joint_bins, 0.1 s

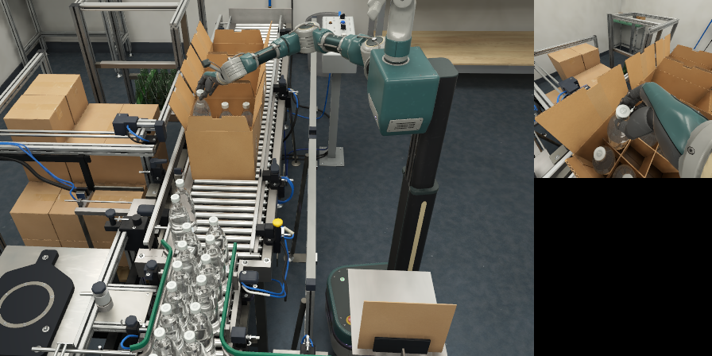R joints 74 57 -82 87 30 -73 129, 685 -385 341, 55 8 -83, 22 -97 5, 17, tips 15 34 123, 22 65 125, 4 66 124, -13 62 122, -28 64 109. Torso joints 830. Base. Camera 522 1422 1436, -3 -76 -65, -100 7 -3

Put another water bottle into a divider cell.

127 126 125 121 131 133 127 5 128 128 128 128 128 128 128 128 128 128 128 128 128 128 128 129 128 128 128
